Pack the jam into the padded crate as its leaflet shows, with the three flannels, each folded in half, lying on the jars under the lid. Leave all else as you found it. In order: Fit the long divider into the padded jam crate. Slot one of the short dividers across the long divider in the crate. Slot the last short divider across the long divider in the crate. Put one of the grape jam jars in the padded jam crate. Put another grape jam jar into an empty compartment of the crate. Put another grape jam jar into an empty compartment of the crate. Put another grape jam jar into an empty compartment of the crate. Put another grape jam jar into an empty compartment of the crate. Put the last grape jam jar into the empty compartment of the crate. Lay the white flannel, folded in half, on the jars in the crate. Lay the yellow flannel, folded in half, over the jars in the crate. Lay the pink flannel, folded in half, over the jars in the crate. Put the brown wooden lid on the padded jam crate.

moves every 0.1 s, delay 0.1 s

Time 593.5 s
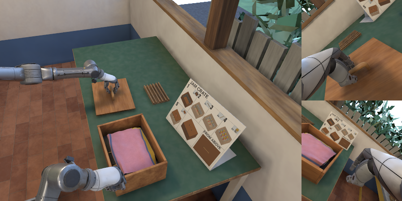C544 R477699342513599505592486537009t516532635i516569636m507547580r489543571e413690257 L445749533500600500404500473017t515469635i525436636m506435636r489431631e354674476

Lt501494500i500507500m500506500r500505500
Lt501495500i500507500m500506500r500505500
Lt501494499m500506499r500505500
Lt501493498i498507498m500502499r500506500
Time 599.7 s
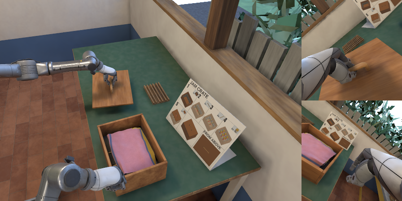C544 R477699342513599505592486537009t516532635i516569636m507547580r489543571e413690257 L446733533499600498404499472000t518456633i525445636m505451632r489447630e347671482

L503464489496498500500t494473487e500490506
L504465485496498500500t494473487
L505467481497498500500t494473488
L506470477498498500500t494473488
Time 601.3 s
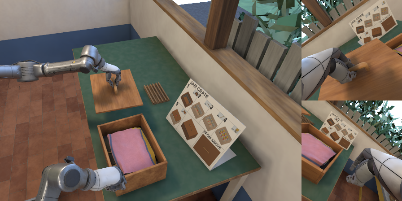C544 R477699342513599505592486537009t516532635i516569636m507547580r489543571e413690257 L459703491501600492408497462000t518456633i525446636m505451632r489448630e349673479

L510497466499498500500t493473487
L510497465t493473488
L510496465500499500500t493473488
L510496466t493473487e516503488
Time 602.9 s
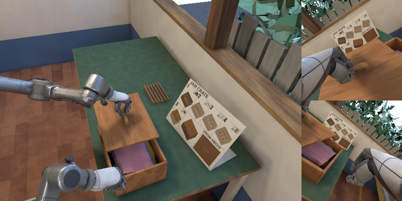C544 R477699342513599505592486537009t516532635i516569636m507547580r489543571e413690257 L477703433501600491411497455000t518456633i525446636m505451632r489448630e373681453

L509499468t493473487e516498479
L509500470501499499500t493473487e515498479
L508503473t493473487e513499481
L507505476500499500500t493473487e510499483
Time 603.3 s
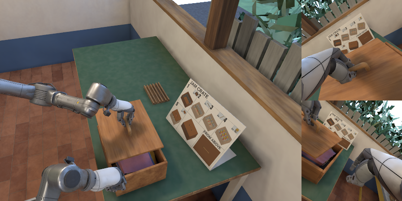C544 R477699342513599505592486537009t516532635i516569636m507547580r489543571e413690257 L482704420501600491411497454000t518456633i525446636m505451632r489448630e379681444

L505506481t493473487
L504505485t493473487
L502505489t493473488e505497495
L501503493t493473488e504495500
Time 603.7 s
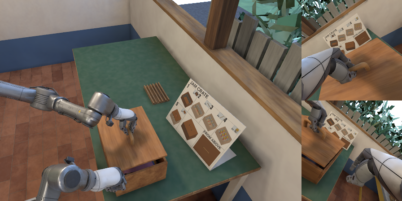C544 R477699342513599505592486537009t516532635i516569636m507547580r489543571e413690257 L485707411501600491412497453000t518456633i525446636m505451632r489448630e383681438

L500501498t493473487e502496501
Lt493473487
Lt493473487
L498496500t493473487
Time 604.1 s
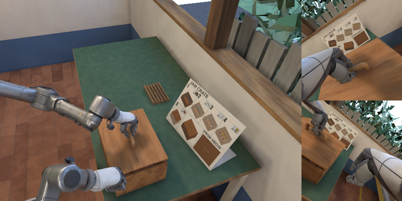C544 R477699342513599505592486537009t516532635i516569636m507547580r489543571e413690257 L486709409501600491412497453000t518456633i525446636m505451632r489447630e383680438

Lt493473487
Lt493473488
Lt493473488
Lt493473487
Lt493473487
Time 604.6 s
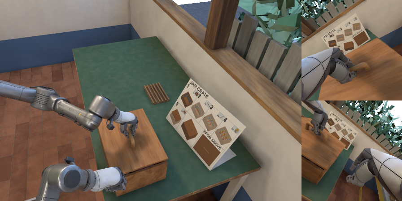C544 R477699342513599505592486537009t516532635i516569636m507547580r489543571e413690257 L485709409501600491412497453000t518456633i525446636m505451632r489447630e383680438

Lt493473487
L498497502t493473487
Lt493473487
L498498502t493473488
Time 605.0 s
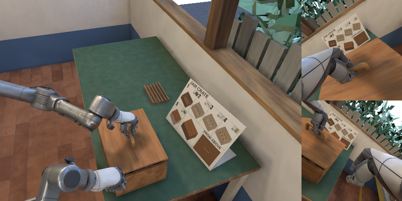C544 R477699342513599505592486537009t516532635i516569636m507547580r489543571e413690257 L485709409501600491412497453000t518456633i525446636m505451632r489447630e383680438

Lt493473488
Lt493473487
Lt493473487
L498498500t493473487
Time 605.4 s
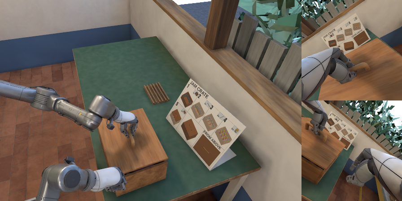C544 R477699342513599505592486537009t516532635i516569636m507547580r489543571e413690257 L485709409501600491412497453000t518456633i525446636m505451632r489447630e383680438

L498500500t493473487
L499502500t493473487
L499502501500499499500t493473488
L498502501t493473488r500503498
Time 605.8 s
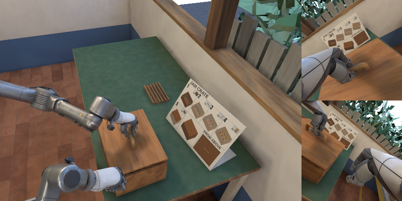C544 R477699342513599505592486537009t516532635i516569636m507547580r489543571e413690257 L486711409501600491412497453000t518456633i525446636m505451632r489447630e383681438

L498502500t493473487
L498501500t493473487
Lt493473487r500502499
Lt493473487
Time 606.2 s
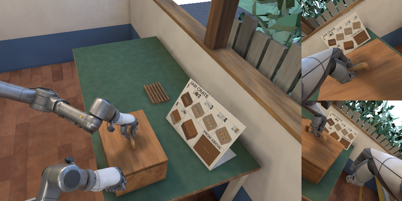C544 R477699342513599505592486537009t516532635i516569636m507547580r489543571e413690257 L485712409502600491412498452000t518456633i525446636m505451632r489448629e382682437

Lt493473487
Lt493473488
L499497501t493473488r500502499
L499499501t493473487
L498500500t493473487
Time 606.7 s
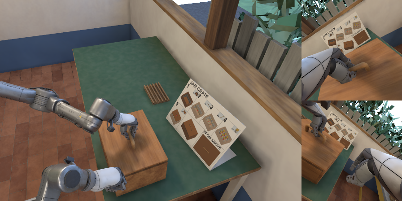C544 R477699342513599505592486537009t516532635i516569636m507547580r489543571e413690257 L486713409502600491412498452000t518456633i525446636m505451632r489448630e382682437

L498500500t493473487
L498500500t493473487
L498500501t493473487
L498500501t493473487
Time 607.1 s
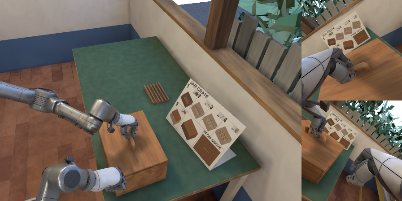C544 R477699342513599505592486537009t516532635i516569636m507547580r489543571e413690257 L485714409502600491412498452000t518456633i525446636m505451632r489447630e382682437

L499499501t493473487
L499500500t493473487
L498500500t493473487
L498500501t493473487
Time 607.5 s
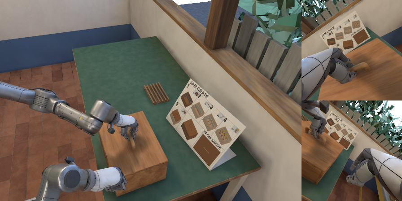C544 R477699342513599505592486537009t516532635i516569636m507547580r489543571e413690257 L486715409502600491412498452000t518456632i525446636m505451632r489447630e382682437

L498500501t493473487
L498500501t493473487
L498501500t493473487
L498502500t493474488i494521490
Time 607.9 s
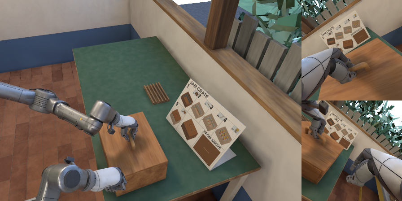C544 R477699342513599505592486537009t516532635i516569636m507547580r489543571e413690257 L486716409502600491412498452000t518456632i525446636m505451632r489448629e381683437

L498502500t493474488r500501500
Lt492475488i494520490
L498500500t492475489i494518491
Lt492476489
Lt493476489
Lt492476489i494518491
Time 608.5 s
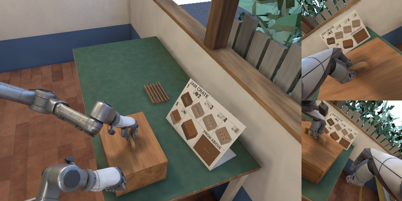C544 R477699342513599505592486537009t516532635i516569636m507547580r489543571e413690257 L486717409502600491412498452000t518455632i526447635m505451632r489449629e381683437

L498501501t492476489
L498502501t492476489
L499503501t492476489
L499503500t492476489
L499502500t492477489
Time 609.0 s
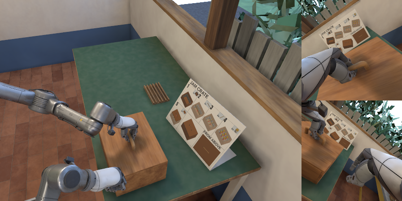C544 R477699342513599505592486537009t516532635i516569636m507547580r489543571e413690257 L485718409502600491412498452000t518454632i526447635m505451632r489449629e381683436

L499502501t492477489i494518491
L499504501t492477489
L498505501t492477489
L498506501t492476489
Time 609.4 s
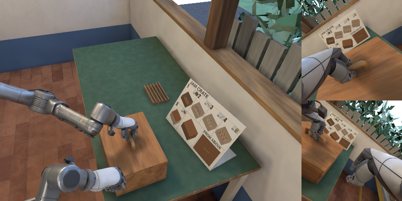C544 R477699342513599505592486537009t516532635i516569636m507547580r489543571e413690257 L486719409503600491412498452000t518454632i526448635m505451632r489449629e381684436

L499508501t492477489
L498509501t492476489i494517492
L499498501t493476488
Lt503471485i494518491
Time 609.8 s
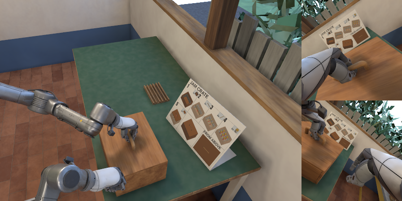C544 R477699342513599505592485537009t516532635i516569636m507547580r489543571e413690257 L486719410503600491412499452000t518454632i526448635m505451632r489449629e381684436

L499498500t503471485i493520490m500504498
Lt503470485
Lt503471486
Lt503472486
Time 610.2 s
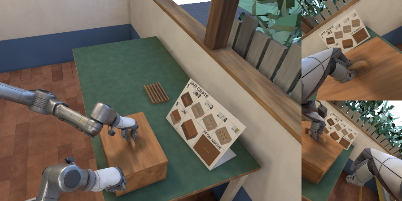C544 R477699342513599505592486537009t516532635i516569636m507547580r489543571e413690257 L486719409502600491412498452000t518453632i525447635m505451632r489449629e381684436

L498499501t503472486i494522489
L498502500t503472486
L498504500t503472486
Lt503472485
L498505500t503472486i494521490
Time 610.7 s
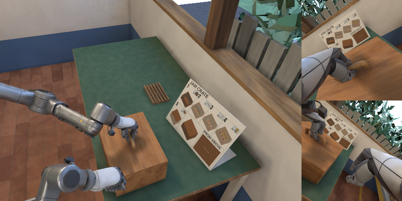C544 R477699342513599505592486537009t516532635i516569636m507547580r489543571e413690257 L486719409503600491412498452000t518453632i525447636m505451632r489449629e381684436

L498506500t503472486
Lt503472486
Lt503471485m500505498
Lt503471485
Lt503471485
L498507500t503471485
Lt503470485
L498506499t503470485
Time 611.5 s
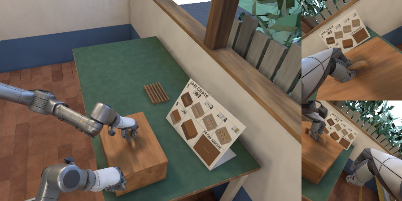C544 R477699342513599505592486537009t516532635i516569636m507547580r489543571e413690257 L486719410502600491412498452000t518454632i525447635m506452632r489449629e381684436

Lt503470485
Lt503470485
Lt503470485
Lt503470485
L498507500t501480491i496514494m500503498
L498506500t500495499i499503499m500501500
L497503499t500501500i500499500m500499500
L497501499r500499500
L497500499t500500499i500499500m500499499r500498500
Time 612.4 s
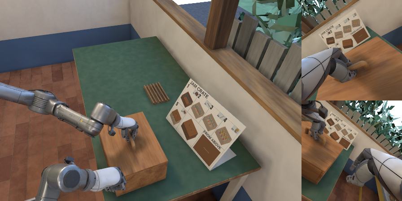C544 R477699342513599505592486537009t516532635i516569636m507547580r489543571e413690257 L486719409502600491412498452000t518456633i526447635m506451633r489449629e381684436

Lt500500499i500497501m500498500
Lt500502499i501492501m500496500r500496500
Lt499509501i499487500m500491501r500490501
Lt498513501i499482498m500486502r500487501
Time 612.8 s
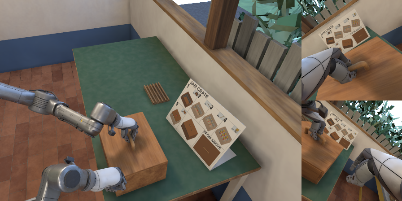C544 R477699342513599505592486537009t516532635i516569636m507547580r489543571e413690257 L486718409502600491412498452000t518457632i526445636m506450632r489447629e381684436

L499501501t498514502i500476498m501482503
Lt498513501i499472496m501484502r500489501
Lt498512501i498477497m501484502r500488501
Lt498512500i499491500m500481502r500488501
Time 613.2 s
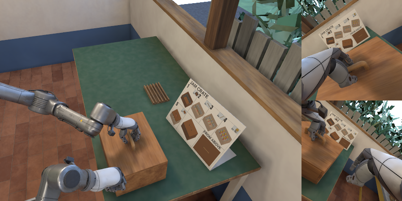C544 R477699342513599505592486537009t516532635i516569636m507547580r489543571e413690257 L486719409502600491412498452029t515472634i525420634m506433633r489433630e381684436

Lt498512500i501500503m500477502r500487501
Lt498512500i501501503m500477501r500487500
Lt499509500i501499502m500477500r500488500
Lm500482500
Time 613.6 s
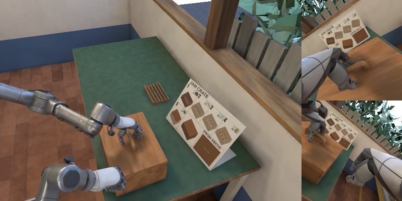C544 R477699342513599505592486537009t516532635i516569636m507547580r489543571e413690257 L485718409502600492412498452058t512487634i524411635m506413634r489416632e381684436

Lt500501499
Lt500499500m500494501
Lt500498500m500498501
Lm500500502
Lm500502502
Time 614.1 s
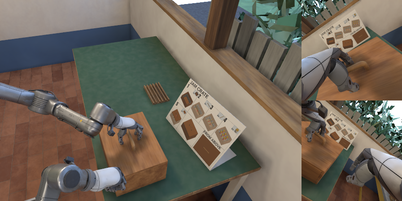C544 R477699342513599505592486537009t516532635i516569636m507547580r489543571e413690257 L486718409503600492412499452070t512490634i525409636m506399634r489409631e381684436

L499502501499500501500m500503502
Lm500505502
Lm500506501
Lm500507501
Lm500508501
Rt500499500i500501500 L497501500t499505500i500495500m500504501r500494500
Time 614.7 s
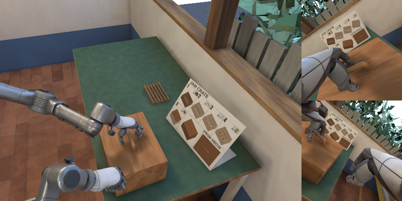C544 R477699342513599505592486537009t516532635i516569636m507547580r489543571e413690257 L486718410503600492412499452068t512490634i525409636m507402636r489409631e381684436

R498499500t499495500i500505500 L497495499t499508500i500491500m500500501r500491500
R498499499t499492500i500508500 L498487500t498511500i500489500m500494500r500489500e505492504
R497498498t499490499i500511500 L499475500t498511499i500489499m500489499r500489500e508486509
R496498497t498489499i500511500 L497467502t498511500i500490500m500488499r500489500e508485510
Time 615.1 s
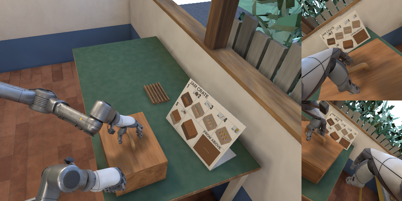C544 R477699341513599505592486537018t515527635i516575636m507547580r489543571e412690257 L486715409502600491412498452083t510499634i525399636m507400636r489399632e382683437

R495498496t498489500i500511500 L492461506500501500500t499510499m500489499r500491500
R495498496t498489500i500511500 L485463512501502501500i500496500r500494500
R496498496t498489500i500511500 L474474520502503501500i500497499e490495525
R496498496t498489500i500511500 L466486526502503501500e480499533
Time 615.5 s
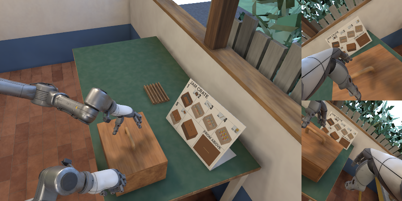C544 R476699340513599505592486537039t512513634i516589636m507547580r489543571e411690255 L482700413502600492411498454104t509510633i525390636m507387635r489387632e383678442

R496497496t498489500i500511500 L462492529502504501500e475501534
R495497496t498489500i500511500 L461493529502504502500e473503531
R496498496t498489499i500511499 L462493528502504502500e473503528
R496498495t498489499i500510499 L462494528503504502500e471502527
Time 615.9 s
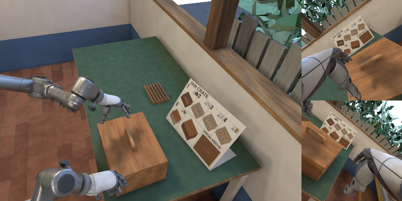C544 R474698338513599505592485537060t510499634i516604636m507547580r489543571e410690253 L466696425501600495409499459104t509511633i525389635m507387635r489387632e373679456

R496498495 L462494529503503502500e469500527
R496498495 L462496530502503502500
R496498496i500501500 L463499531
R496498496 L464502532
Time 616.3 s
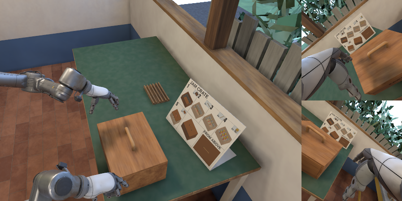C544 R473698336513599505592486537073t509490633i516612634m507547580r489543571e409689251 L451694437500600499407499463104t509511633i525389635m507387635r489387632e359680468

R496498496 L466503532
R496498495 L468503530
R497498495 L470504528
R497499496 L472503525
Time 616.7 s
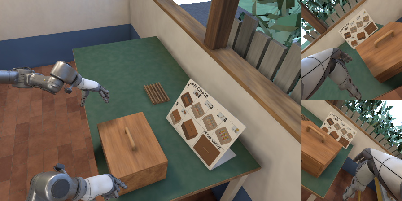C544 R472697334513599505592485537074t509490633i516612634m507547580r489543571e408689249 L438696450499600499407499463104t509511633i525389635m507387635r489387632e343680476

R497499497 L475503523
R497499497 L478502520
R497498497 L481502518
R498499497 L483501515
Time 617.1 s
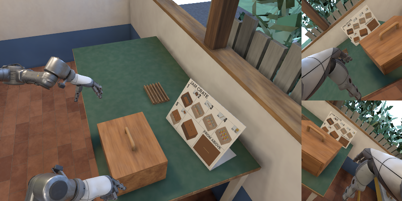C544 R471697333513599505592486537074t509490633i516612634m507547580r489543571e407689248 L428697460499600499407499463104t509511633i525389635m507387635r489387632e329679482

R498499497 L485500513e483494507
L488501509e486494506
R498499499 L492500507
R499499499 L495500504
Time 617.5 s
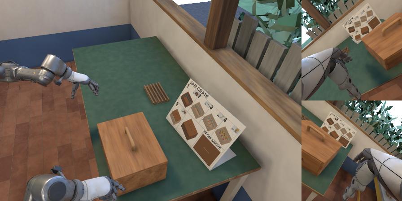C544 R471697332513599505592486537074t509490633i516612634m507547580r489543571e406689247 L423698465499600499407499463104t509511633i525389635m507387635r489387632e321677485

hold
L498499500
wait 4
R499500499 L500500499
R499500498 L500500498
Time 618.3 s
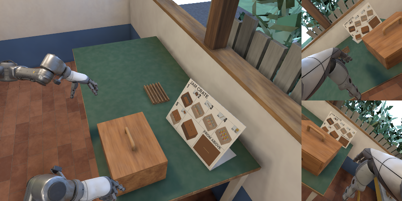C544 R471697332513599505592486537074t509490633i516612634m507547580r489543571e406688247 L422698466499600499407498463104t509511633i525389635m507387635r489387632e320677485

hold
hold
hold
R499499500
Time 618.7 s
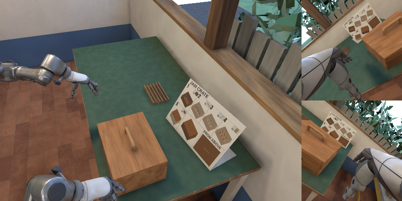C544 R471697331513599505592486537074t509490633i516612634m507547580r489543571e406688247 L422698466499600499407498463104t509511633i525389635m507387635r489387632e320677485

hold
hold
hold
hold
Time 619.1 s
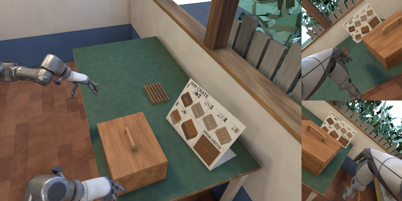C544 R471697331513599505592486537074t509490633i516612634m507547580r489543571e406688247 L422698466499600499407498463104t509511633i525389635m507387635r489387632e320677485

hold
hold
hold
hold
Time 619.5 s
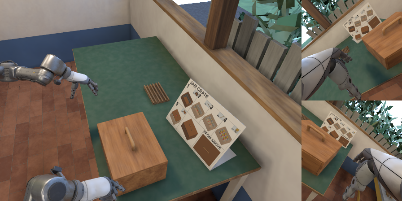C544 R471697331513599505592486537074t509490633i516612634m507547580r489543571e406688247 L422698466499600499407498463104t509511633i525389635m507387635r489387632e320677485

done
